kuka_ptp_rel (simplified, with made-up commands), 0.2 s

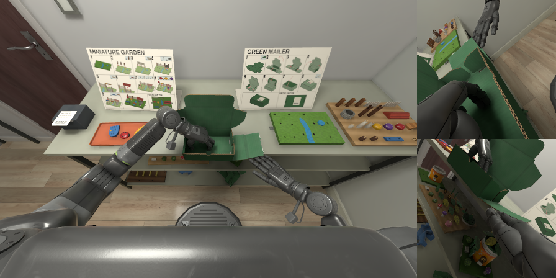R joints -39 28 11 124 71 -38 -52, 270 -246 762, 29 21 -93, 76 54 36, 29, tips 56 104 74, 27 144 97, 4 152 103, -18 145 98, -40 123 85. L joints 36 25 -44 100 66 -79 -43, 397 37 817, 1 0 -100, 1 100 0, 62, tips 15 -8 124, 24 -85 125, 6 -86 125, -10 -41 66, -21 -39 60. Torso joints 304. Base. Head 0 55. Camera 74 0 1382, 55 0 -84, 0 -100 0

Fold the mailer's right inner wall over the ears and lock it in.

R: PTP_REL {A1 3.04, A2 5.54, A3 0.09, A4 -1.44, A5 8.84, A6 -4.51, A7 -5.95}
R: GRIP(29.8)
L: PTP_REL {A1 0.06, A2 0.02, A3 0.04, A4 0.09, A5 0.04, A6 -0.08, A7 0.07}
L: GRIP(66.3)
